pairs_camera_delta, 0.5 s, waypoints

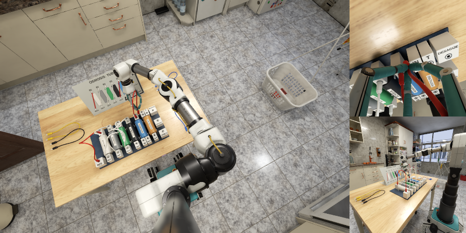R -266 -60 1120, 16 71 68, 85 25 -46, 3, tips 0 -6 201, 7 5 201, -8 5 201. Base. Camera 1123, 0 -36 -93

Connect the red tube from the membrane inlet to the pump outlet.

position x=-20 y=+11 z=-96 rotation rx=+1.4 ry=-15.9 rz=-14.7 grip=+22 thumb thumb_x=+0 thumb_y=+22 thumb_z=-9 index index_x=-26 index_y=-15 index_z=-13 middle middle_x=+25 middle_y=-14 middle_z=-12 | base forward=+0 left=+0 turn_left=+0.0
